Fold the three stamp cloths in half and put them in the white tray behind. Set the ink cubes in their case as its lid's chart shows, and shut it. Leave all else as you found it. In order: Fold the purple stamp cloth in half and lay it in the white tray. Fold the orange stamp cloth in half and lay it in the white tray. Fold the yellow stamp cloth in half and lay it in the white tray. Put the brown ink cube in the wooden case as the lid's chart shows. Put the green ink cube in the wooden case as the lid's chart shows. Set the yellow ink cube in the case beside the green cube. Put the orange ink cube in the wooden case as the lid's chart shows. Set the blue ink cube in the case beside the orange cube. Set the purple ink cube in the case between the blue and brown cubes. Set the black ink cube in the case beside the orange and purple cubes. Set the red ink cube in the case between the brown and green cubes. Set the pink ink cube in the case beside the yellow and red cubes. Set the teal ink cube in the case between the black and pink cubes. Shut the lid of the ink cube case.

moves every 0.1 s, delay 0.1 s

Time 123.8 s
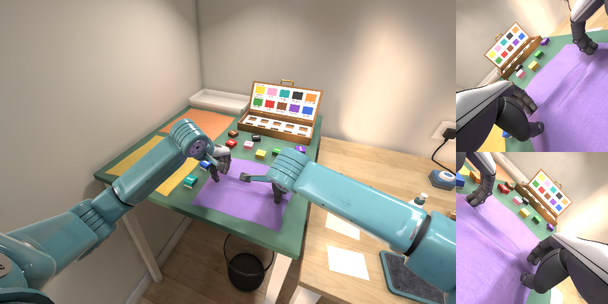C537 R538614345501600502541498591031t516527623i521573625m504574625e572560264 L495614366500600500452500412033t515476624i521429625m504428625e429595307 E532537

Rt499488501i500502500m500504501 Lt500506500i501490501
R500501501t499488501i500499500 L500501501t500505500m500494502
Rm500503500
Rt500492501 Lt500499500i500498500m500494501
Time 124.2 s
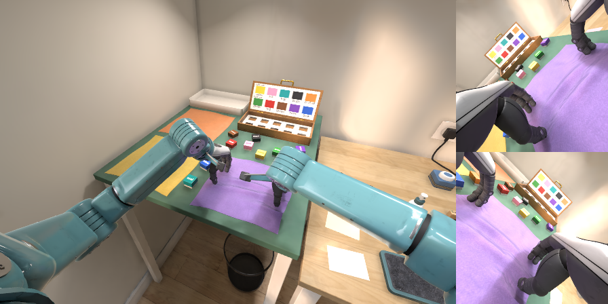C537 R538613345501600502541498591043t515518624i521576625m504576626e572560263 L495613366500600500452500412046t515483624i522419626m504426626e429595307 E532537

Li500501500
Rm500499500 Li500502500
Rm500497499 Li500503500
Ri500501500m500498499 Li500504500
Li500505500
R499504499499500501500t500497500i500499500m500499500 L500503501i499502499m499497500
Rt500502500 L500503501500501500500i499502499m499500500
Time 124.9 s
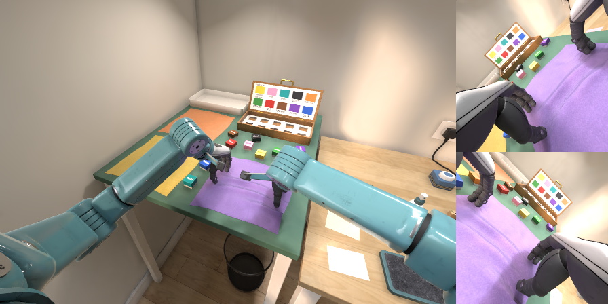C537 R538613345501600502541498591045t515516625i521576625m504576625e572560263 L495613366500600500452500412044t515482624i522421626m504424626e429595307 E532537

Rt501510499i500494499m500497500 L500503500t501489499i499508499m500504499
Rt500502500i500499500m500499500 Lt502480496i500514498m500507499
Rt501507499i500496499m500498499 Lt502474493i500516497m501510498
Rt502514498i500492499m500495499 Lt501483496m500508499
